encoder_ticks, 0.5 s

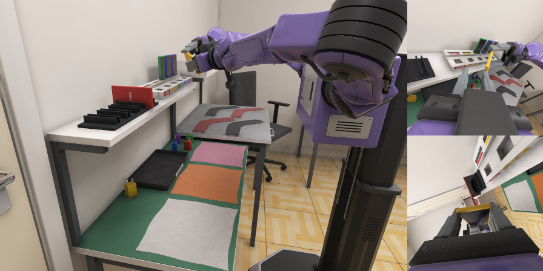R joints 123 58 69 106 139 39 42, 554 -85 1186, 36 86 -37, -24 -30 -92, 64. L joints 142 62 52 134 -137 -18 97, 497 61 1186, 66 -72 -20, -67 -69 27, 32. Torso joints 736. Base. Camera 309 873 1254, 18 -92 -35, -98 -19 2
3445,2712,2837,3252,3625,2486,2525,64,3664,2759,2635,3573,489,1849,3150,32,736,0,0,2048

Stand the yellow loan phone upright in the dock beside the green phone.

3592,2603,2730,3199,3428,2536,2594,54,3568,2759,2666,3605,409,1498,3329,32,737,0,0,2048
